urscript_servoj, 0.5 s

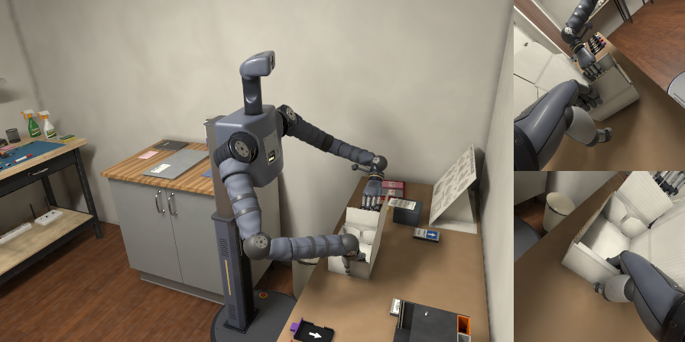R joints 35 35 -57 85 79 -62 -60, 466 -118 821, 0 -4 -100, -1 100 -4, 5, tips 15 49 123, 20 68 124, 4 69 123, -12 69 120, -27 73 109. L joints 32 49 -43 92 102 -68 -72, 466 193 920, -1 -21 -98, 0 98 -21, 48, tips 15 -15 124, 21 -79 126, 4 -79 125, -13 -80 122, -28 -81 109. Torso joints 798. Base. Camera 730 -1289 1789, -43 81 -41, 89 44 -7
servoj([0.6168, 0.6112, -1.0021, 1.4843, 1.3724, -1.0793, -1.0505]) # right
rq_move(242) # right
set_thumb([0.015, 0.049, 0.123]) # right
set_index([0.020, 0.068, 0.124]) # right
set_middle([0.004, 0.069, 0.123]) # right
set_ring([-0.012, 0.069, 0.120]) # right
set_little([-0.027, 0.073, 0.109]) # right
servoj([0.5501, 0.8560, -0.7496, 1.5984, 1.7801, -1.1863, -1.2638]) # left
rq_move(126) # left
set_thumb([0.015, -0.015, 0.124]) # left
set_index([0.021, -0.079, 0.126]) # left
set_middle([0.004, -0.079, 0.125]) # left
set_ring([-0.013, -0.080, 0.122]) # left
set_little([-0.028, -0.081, 0.109]) # left
set_torso([0.798])
set_base([0.000, 0.000, 0.0000])

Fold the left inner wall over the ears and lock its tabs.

servoj([0.6143, 0.6091, -1.0052, 1.4734, 1.3697, -1.0783, -1.0551]) # right
rq_move(255) # right
set_thumb([0.016, 0.059, 0.118]) # right
set_index([0.021, 0.061, 0.123]) # right
set_middle([0.004, 0.065, 0.122]) # right
set_ring([-0.012, 0.066, 0.120]) # right
set_little([-0.027, 0.072, 0.109]) # right
servoj([0.5150, 0.7430, -0.7429, 1.5753, 1.8018, -1.1233, -1.2875]) # left
set_middle([0.003, -0.079, 0.125]) # left
set_ring([-0.013, -0.079, 0.122]) # left
set_little([-0.027, -0.082, 0.109]) # left
set_base([0.000, 0.000, -0.0002])
